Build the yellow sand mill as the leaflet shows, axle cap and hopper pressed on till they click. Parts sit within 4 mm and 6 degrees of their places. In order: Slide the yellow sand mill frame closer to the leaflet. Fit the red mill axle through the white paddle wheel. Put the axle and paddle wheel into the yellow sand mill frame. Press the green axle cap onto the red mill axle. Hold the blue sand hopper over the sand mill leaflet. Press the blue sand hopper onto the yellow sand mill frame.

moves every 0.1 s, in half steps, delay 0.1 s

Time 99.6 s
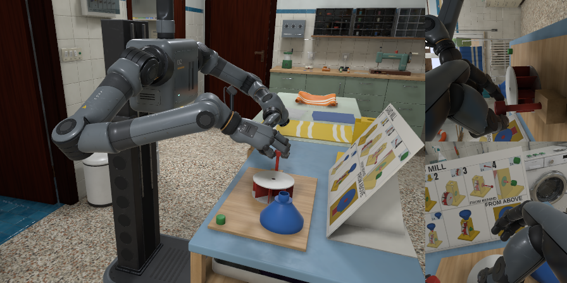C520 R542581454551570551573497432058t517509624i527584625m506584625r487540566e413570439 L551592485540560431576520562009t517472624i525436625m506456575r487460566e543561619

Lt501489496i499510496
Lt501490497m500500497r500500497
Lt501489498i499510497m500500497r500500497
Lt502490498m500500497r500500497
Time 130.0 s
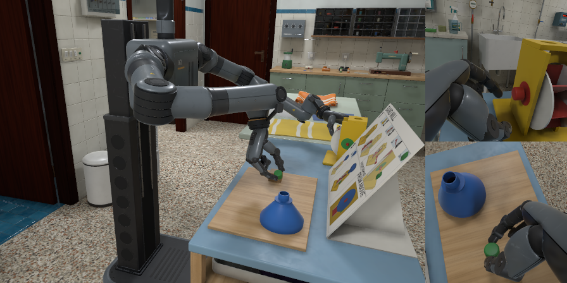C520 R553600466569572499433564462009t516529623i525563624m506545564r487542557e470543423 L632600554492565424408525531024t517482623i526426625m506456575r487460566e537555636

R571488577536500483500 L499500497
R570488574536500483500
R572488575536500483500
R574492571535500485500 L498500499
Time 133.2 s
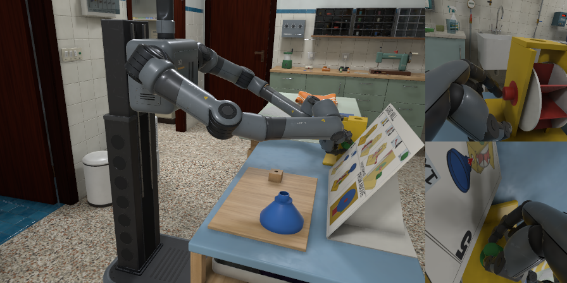C520 R621601519586526544458585533009t517529623i525563624m506545564r486543556e508563467 L629601549492565424408525530024t517482623i526426625m506456575r487460566e537556636

hold
hold
hold
R499500497
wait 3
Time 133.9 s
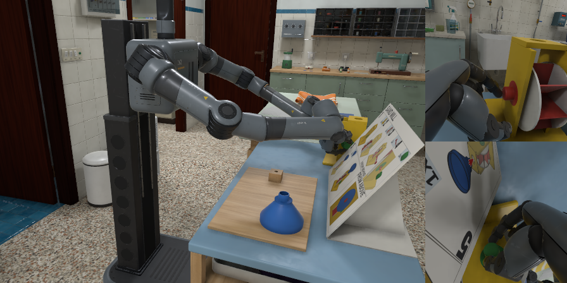C520 R621601519586526544458585533009t517529623i525563624m506545564r486543556e508563466 L629601549492565424408525530024t517482623i526426625m506456575r487460566e537556636

R501500503t502516495i499485495r500500501 L500498496
R502500505t503524492i498477491 L497498492i500501500
R505498509t503525491 L495500491
R504498511t504525491i498477490 L493500491
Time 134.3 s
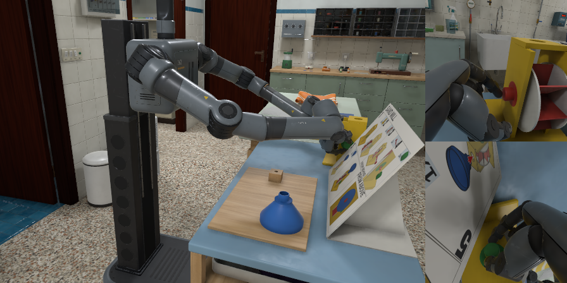C520 R621601519586526544458585533008t516530623i525562624m506545564r486543557e509563467 L629601548493565424408525530024t517482623i526426625m506456575r487460566e537556636

R504498515 L492500488
R505498518 L492500483
R506498516
R505500513 L491500485
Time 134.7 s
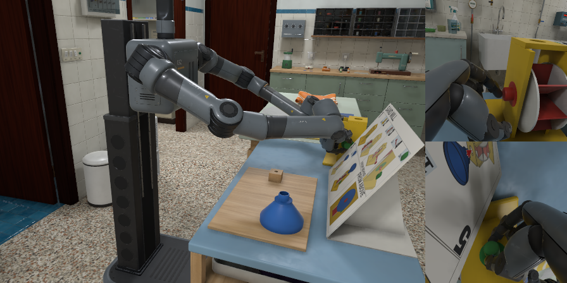C520 R622601520586526544458585533006t517531623i525561624m506545564r486543557e509563468 L629600547494565424408525529024t517482623i526426625m506456575r487460566e537556636

hold
R503500512
R502500510 L494500489
R501500507 L495500491
R498500504 L498500499
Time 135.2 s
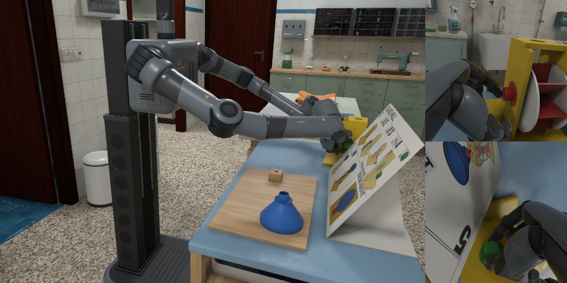C520 R622601520586526544458585533006t517531623i525562624m506545564r486543557e509563468 L629601548494565424408525529024t517482623i526426625m506456575r487460566e537556636

R496500498 L502500505
R495500496 L506500511
R494500493500500500500 L508498517
R494500493 L506498516i500499500
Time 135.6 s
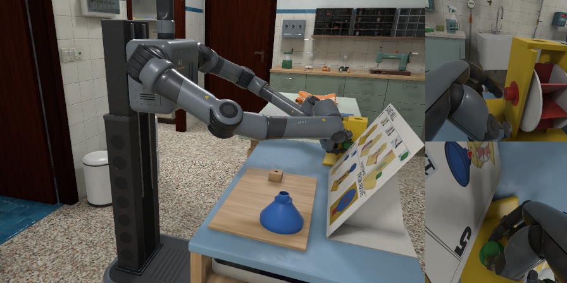C520 R621601520586525544458585533006t515531623i525562624m506545564r486543557e508563467 L630601550492565424408525531024t517482623i526427625m506456575r487460566e537556636

L504500511
hold
R499500497
hold
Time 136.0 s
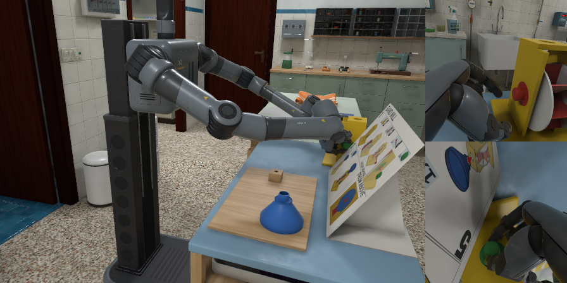C520 R621601519586525544458585533007t515530623i525563624m506545564r486543557e508564466 L630601551492565424408525531024t517482623i526426625m506456575r487460566e537556636

hold
Rt503512497i499488496
Rt501500500i500499500
Rt500499500i500501500
Rt500499500i500501500
Rt500499500i500501500
Rt500498500i500502500
Rt501491500i501509500m500499504r500499504
Rt502489500i501509500m500500506r500499505
Rt502493500m500500506r500499505
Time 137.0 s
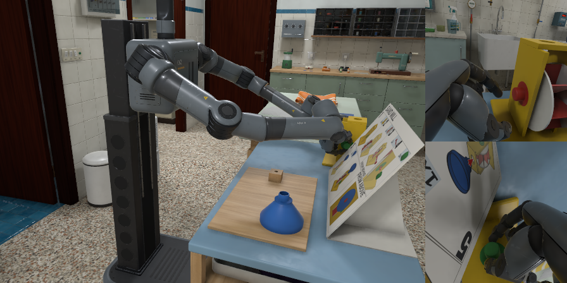C520 R621601519586526544458585533018t515523623i526570625m506544566r487542559e508563466 L630601551492565424408525531024t517482623i526426625m506456575r487460566e537556636

Rm500500506r500499505
Rm500499505r500499504
Rr500499503
R492496499r500499502 L501498503
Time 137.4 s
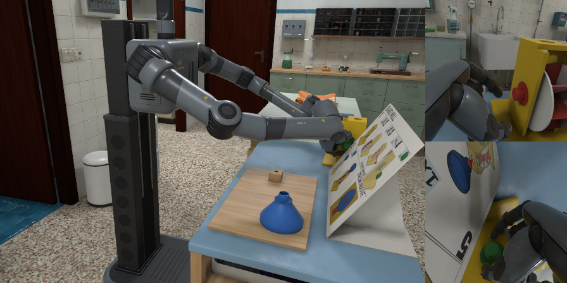C520 R621601519586526544458585533025t517518623i526574625m506544574r487541565e508563466 L630601551492565424408525531024t517482623i526426625m506456575r487460566e537556636

R478490495m500500501 L501498507
R464486489499498502500 L500498509499500502500
R454480486 L502500512499498502500
R454480486499496502500 L502498512
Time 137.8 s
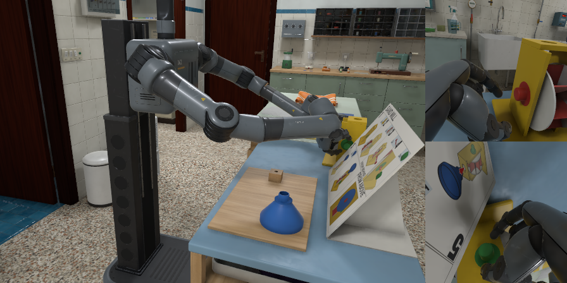C520 R616598517586526545457585532025t517518623i526574625m506544575r487540567e504565459 L631600552492564424408524530024t517482623i526426625m506456575r487460566e537555636

R459484489 L502500512
R473488493 L501500507
R488494497 L500500504
hold
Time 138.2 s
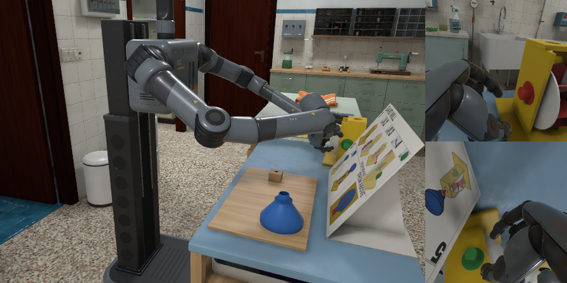C520 R608595515585527545457584531025t517518623i526574625m506544575r487540567e500566454 L631600554492564424408524530024t517482623i526426625m506456575r487460566e536555637

hold
R500500500
R490500487504502502500t500498500i500502500 L497496501497498501500
R476500465508508506500 L491488505490496502500
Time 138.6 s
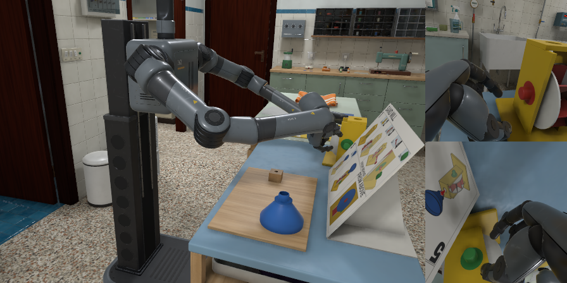C520 R607595514585527545456584533025t517518623i526575625m506544575r487540567e499566453 L631600555493564423407524529024t517482623i526426625m506456575r487460566e536555637

R460498441515514511500i500502500 L482478505486492503500
R448494423521518516500e440520458 L475470507481490503500
R443494414525520517500e432522460 L472466505477490503500
R442492412525520517500 L471466502476490505500
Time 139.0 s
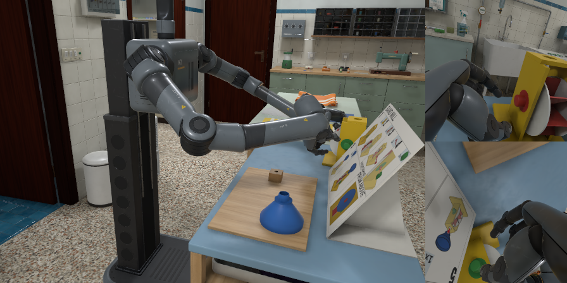C520 R596595496588531537453571552028t517516623i526576625m506544575r487540567e487570444 L626593556497551414405526518024t517482623i526426625m506456575r487460566e529558643

R442492412525520517500 L470466498476490505500
R443490414525520517500 L469464495477492503500
R442490414524518519500 L467464490476492505500
R442488414524518519500 L465462485476494505500
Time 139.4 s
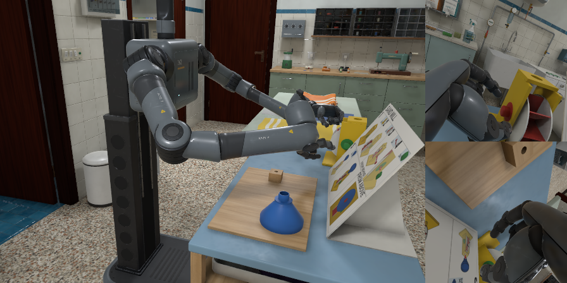C520 R585593479588537531453556568028t517516623i526576625m506544575r487540567e472571436 L620585555501537407404525508024t517482623i526426625m506456575r487460566e521564647

R442488414524518519500 L468462479476494505500
R442490414526516520500 L467462475477494503500
R441490415524516521500 L468462469475494502500
R439492415524516521500e451494487 L468460462474494504500
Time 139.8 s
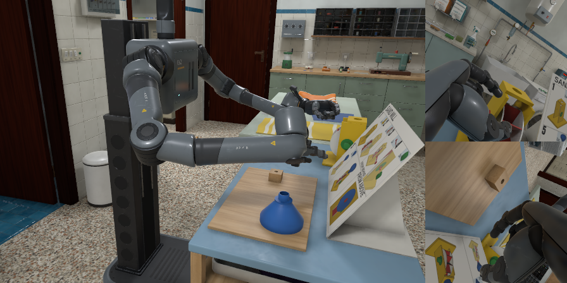C520 R571590458585546526456532584028t517516623i526576625m506544575r487540567e460569431 L612575548506518402403523499024t517482623i526426625m506456575r487460566e514573646

R438492416525516522500 L469458456476494505500
R437494418525514522500 L471458452477496503500
R436496417524514521500 L470458443475498502500
R435498419523514523500 L472456433474498504500
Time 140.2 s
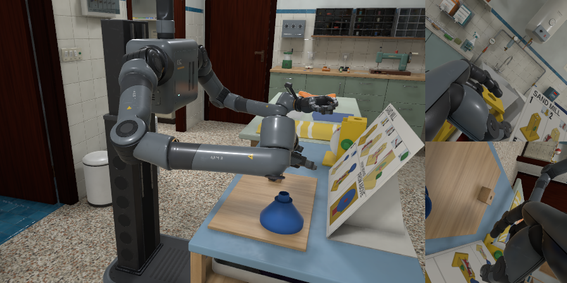C520 R559589442580554526462512592028t517516623i526576625m506544575r487540567e450566428 L607566539508502400402520493024t517482623i526426625m506456575r487460566e509584637

R432502420525514524500 L475456426474496504500
R430504421525514524500 L478456421475496502500
R434506430521512522500 L480460420477498503500
R446506444518508519500 L485468430481500503500
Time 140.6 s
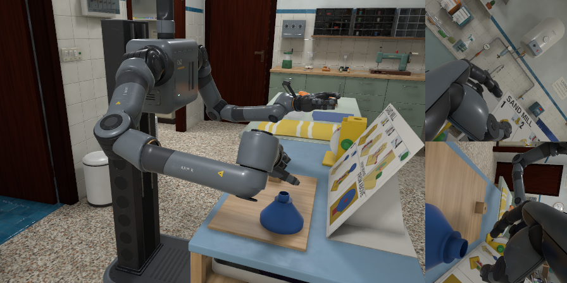C520 R542590424571564529472488595028t517516623i526576625m506544575r487540567e443563426 L602554521510482402402515487024t517482623i526426625m506456575r487460566e506595617

R464506463511506514500 L490478452488500502500
R487504485504502506500 L496490479
R498500499
R501498503500500500500
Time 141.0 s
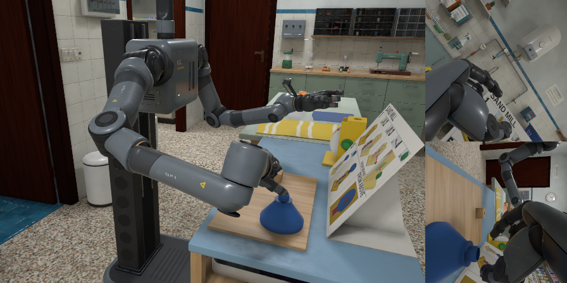C520 R539591420569566530474483595028t517516623i526576625m506544575r487540567e442562426 L602552517511479403402514486024t517482623i526426625m506456575r487460566e505598609

hold
hold
R503508503t500503500i500497500
R507516505502500501500
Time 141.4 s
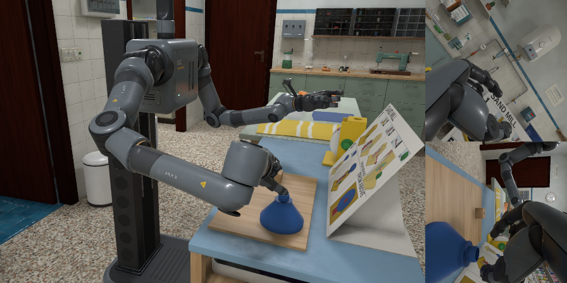C520 R539592421569566530475483595025t517518623i526575625m506544575r487540567e442562426 L602552517511479403402515486024t517482623i526426625m506456575r487460566e505598609

R510520507t500507500i499494499m500500498r500500498
R513524506503502499500t500500501i500499500m500501500r500501500
R513524506t500504500i499495500m500500499r500500499
R515522506t500499500i500501500m500500501r500500501
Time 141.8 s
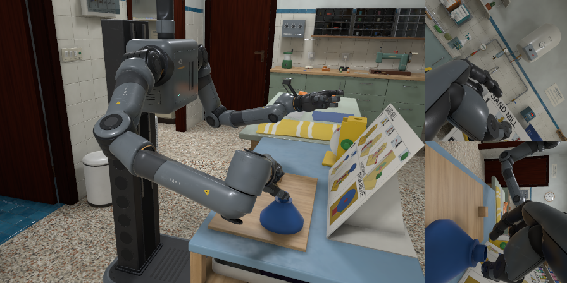C520 R542596422570565531475481595021t517520624i526571625m506544574r487541566e444564427 L602552517511479403402514486024t517482623i526426625m506456575r487460566e505598609

R515520506t500499500i500502500
R511516505
R506508502
hold
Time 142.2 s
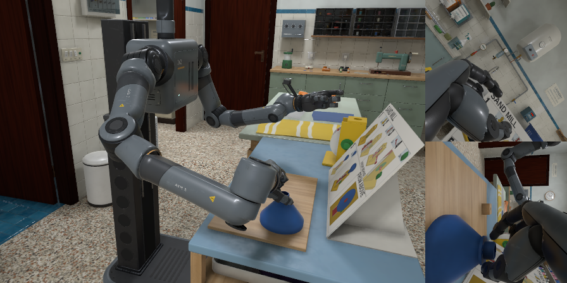C520 R544600423570565531475481595022t517520624i526573625m506544575r487540566e446566427 L602552517511479403402514486024t517482623i526426625m506456575r487460566e505598609

hold
Rt500503500i500498500
Rt500509500i499493500
Rt500511500i499489500
Rt500502500i500499500
